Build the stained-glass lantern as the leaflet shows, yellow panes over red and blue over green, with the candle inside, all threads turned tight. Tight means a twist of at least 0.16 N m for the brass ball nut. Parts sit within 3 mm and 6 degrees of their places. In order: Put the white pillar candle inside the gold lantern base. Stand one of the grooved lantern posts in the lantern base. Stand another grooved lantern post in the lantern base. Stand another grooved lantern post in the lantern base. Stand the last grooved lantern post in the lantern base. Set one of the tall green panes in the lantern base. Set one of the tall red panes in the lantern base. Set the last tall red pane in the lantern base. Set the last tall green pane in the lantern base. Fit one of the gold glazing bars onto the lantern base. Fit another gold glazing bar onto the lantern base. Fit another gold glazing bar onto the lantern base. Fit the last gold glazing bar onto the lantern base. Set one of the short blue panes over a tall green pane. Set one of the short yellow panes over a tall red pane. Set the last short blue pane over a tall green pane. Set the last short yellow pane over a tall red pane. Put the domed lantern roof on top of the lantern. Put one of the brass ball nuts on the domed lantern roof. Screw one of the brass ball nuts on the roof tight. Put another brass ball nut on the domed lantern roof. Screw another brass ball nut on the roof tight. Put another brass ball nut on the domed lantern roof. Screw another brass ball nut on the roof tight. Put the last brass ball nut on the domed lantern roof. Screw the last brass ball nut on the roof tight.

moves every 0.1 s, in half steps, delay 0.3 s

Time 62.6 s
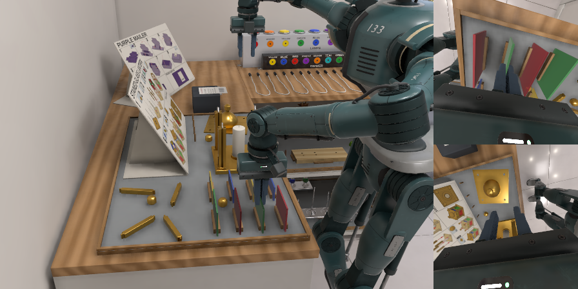C528 R524597606499600499600501509032e576553659 L526649462501600501401501489003e576568412

L500422500
L500418500
L500436500
L500464500
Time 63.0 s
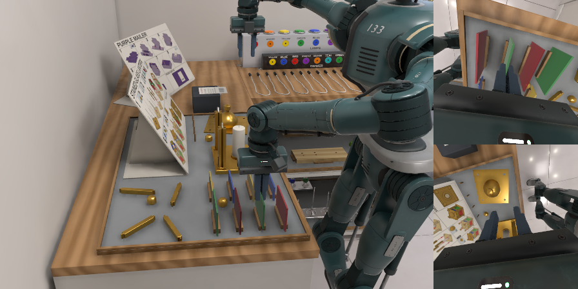C528 R524597606499600499600501509032e576553659 L526644462501600501401501489003e577566411

L500486500
Le499492502
hold
hold
